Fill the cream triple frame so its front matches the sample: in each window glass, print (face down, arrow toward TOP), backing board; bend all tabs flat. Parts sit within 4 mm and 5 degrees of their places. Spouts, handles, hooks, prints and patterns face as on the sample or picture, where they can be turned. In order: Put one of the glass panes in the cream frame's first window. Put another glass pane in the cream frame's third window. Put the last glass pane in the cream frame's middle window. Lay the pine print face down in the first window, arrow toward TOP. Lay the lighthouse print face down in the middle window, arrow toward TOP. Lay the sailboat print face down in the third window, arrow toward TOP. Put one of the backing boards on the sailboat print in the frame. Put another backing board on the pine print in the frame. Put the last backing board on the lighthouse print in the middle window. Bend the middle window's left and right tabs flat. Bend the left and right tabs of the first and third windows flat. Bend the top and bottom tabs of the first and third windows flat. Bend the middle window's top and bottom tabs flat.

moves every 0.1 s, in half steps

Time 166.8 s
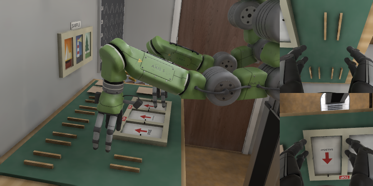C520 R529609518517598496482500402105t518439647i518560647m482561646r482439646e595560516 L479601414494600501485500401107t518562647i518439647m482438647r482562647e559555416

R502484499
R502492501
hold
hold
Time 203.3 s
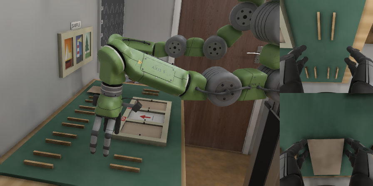C520 R468616558498600500484500401106t518439647i518561647m482561647r482439647e544548535 L478601409493600501485500401107t518562647i518439647m482438647r482562647e558555415

hold
hold
hold
Rt500505500i500496500m500495500r500505500
hold
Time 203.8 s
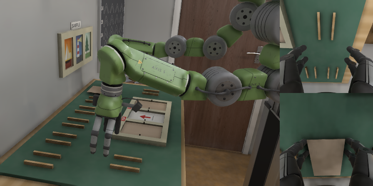C520 R468617558497600500484500401101t518442647i518559647m482559647r482441647e544548535 L478601409493600501485500401107t518562647i518439647m482438647r482562647e558555415

Rr500505500
Rt500502500i500496500m500495500r500505500
Rt500497500i500501500m500499500r500501500
Rt500501501i500495501m500494501r500506501
Rt500503501i500493501m500492501r500508501
Rt500504500
Rr500508501
Ri500495500
R502496499
R502490499
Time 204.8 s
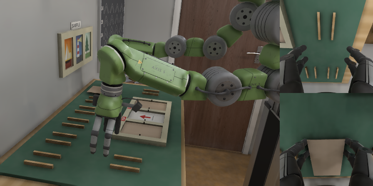C520 R468617558497600500484500401097t518443647i518556647m482556647r482444647e544548535 L478601409493600501485500401107t518562647i518439647m482438647r482562647e558555415

R504480499
R504466501
R502464501
R502472499
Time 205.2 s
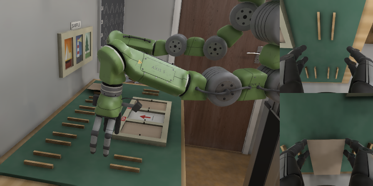C520 R468611558497600500484500401097t518443647i518556647m482556647r482444647e544546535 L478601409493600501485500401107t518562647i518439647m482438647r482562647e558555415

R502486499
hold
R502496501
hold
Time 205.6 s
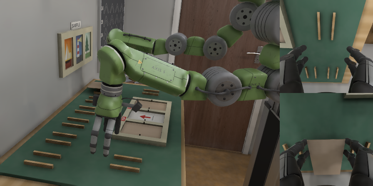C520 R468610558498600500484500401097t518443647i518556647m482556647r482444647e544545535 L478601409493600501485500401107t518562647i518439647m482438647r482562647e558555415

hold
R504494499
R505488497
R506480493
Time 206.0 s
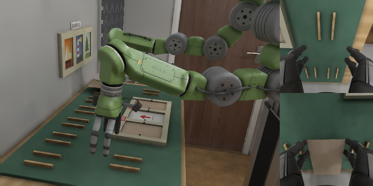C520 R468608558497600500484500401097t518443647i518556647m482556647r482444647e544545535 L478601409493600501485500401107t518562647i518439647m482438647r482562647e558555415

R511478490
R517482482
R524488473
R532494463501500498500
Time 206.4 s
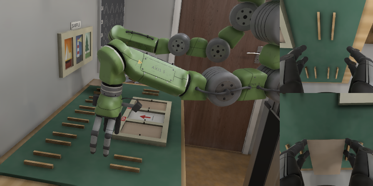C520 R471605554497600500484500401097t518443647i518556647m482556647r482444647e547545533 L478601409493600501485500401107t518562647i518439647m482438647r482562647e558555415

R539498454
R545500446
R554500438499500498500
R561500427
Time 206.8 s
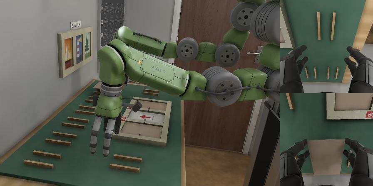C520 R478605545498600501484501401097t518443647i518556647m482556647r482444647e557549526 L478601409493600501485500401107t518562647i518439647m482438647r482562647e558555415

R566500420499500496500
R572500415
R573500412
R575500410499500496500
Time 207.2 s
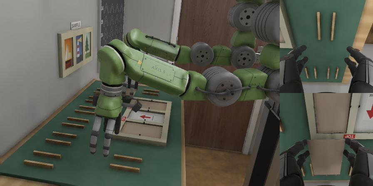C520 R492605528499600501484501401097t518443647i518556647m482556647r482444647e572552518 L478601409493600501485500401107t518562647i518439647m482438647r482562647e558555415

R575500410497500495500
R573502412
R570502415
R566500420499500496500
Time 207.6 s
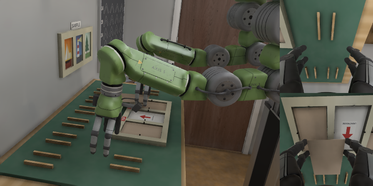C520 R509605506500600500484500401097t518443647i518556647m482556647r482444647e585554513 L478601409493600501485500401107t518562647i518439647m482438647r482562647e558555415

R562502427
R554502436497500495500
R548502444
R539504454499502496500
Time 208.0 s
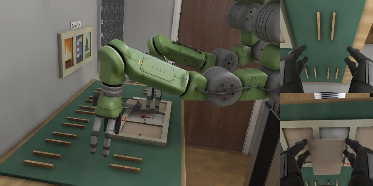C520 R521605492502600500484500401097t518443647i518556647m482556647r482444647e593556512 L478601409493600501485500401107t518562647i518439647m482438647r482562647e558555415

R532508463499500496500
R524510473497500495500
R517510482497500495500
R509508490499500496500
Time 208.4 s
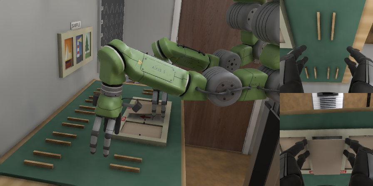C520 R526607486506600499483500401097t518443647i518556647m482556647r482444647e594557511 L478601409493600501485500401107t518562647i518439647m482438647r482562647e558555415

R505506497499500496500
hold
R502500501
hold
hold
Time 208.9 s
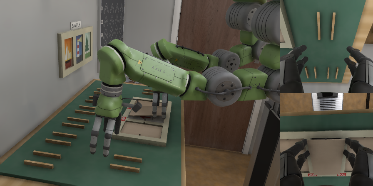C520 R526608485508600499483500401097t518443647i518556647m482556647r482444647e594557511 L478601409493600501485500401107t518562647i518439647m482438647r482562647e558555415

hold
hold
R501500502
hold
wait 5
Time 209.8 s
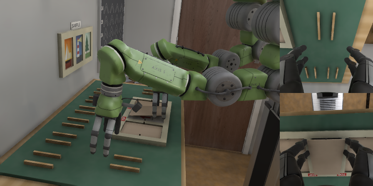C520 R526608486508600499483500401097t518443647i518556647m482556647r482444647e594557511 L478601409493600501485500401107t518562647i518439647m482438647r482562647e558555415

R499502502496500499500
R499504504494500498500e496514501 Le498498499
R497508503494500500500
R498510501494500500500
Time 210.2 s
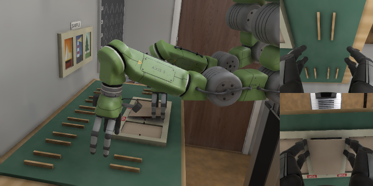C520 R525610486508600495483496401097t518443647i518556647m482556647r482444647e593559511 L478601409493600501485500401107t518562647i518439647m482438647r482562647e558555415

R498510501
R498510499
R498508499
R498506499
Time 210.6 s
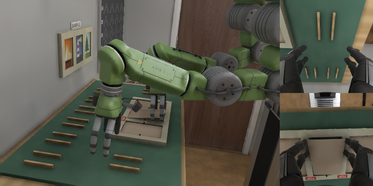C520 R524612486508599494483495402097t518443647i518556647m482556647r482444647e593560511 L478601409493600501485500401107t518562647i518439647m482438647r482562647e558554415

hold
R501500502
hold
R503500505
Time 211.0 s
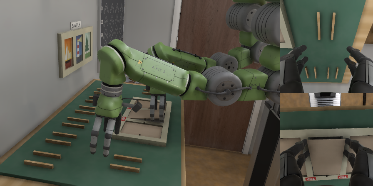C520 R524612486508599494483495402097t518443647i518556647m482556647r482444647e592561511 L478601409493600501485500401107t518562647i518439647m482438647r482562647e558554415

hold
hold
R501500502504500501500i500494501m500494501r500507501
R502502501506500500500
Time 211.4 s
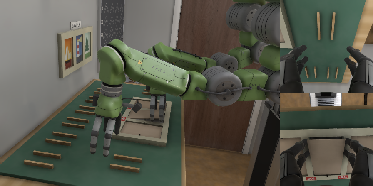C520 R524612486508600496483497401097t518443647i518556647m482556647r482444647e593561511 L478601409493600501485500401107t518562647i518439647m482438647r482562647e558554415

R502502501504500499500
R501500502502500499500i500495500m500495500r500505500
R501500502t500501500i500498500m500498500r500502500
Rt500499500i500501500m500501500r500499500
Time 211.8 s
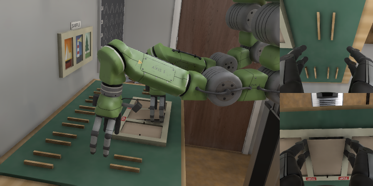C520 R524613486509600498484499401098t518443647i518557647m482557647r482444646e592560511 L478601409493600501485500401107t518562647i518439647m482438647r482562647e558554415

Rt500498500i500501500m500501500r500498500
Rt500498500i500502500m500502500r500498500
Rt500497500i500502500m500502500r500497500
Ri500502500m500502500r500497500
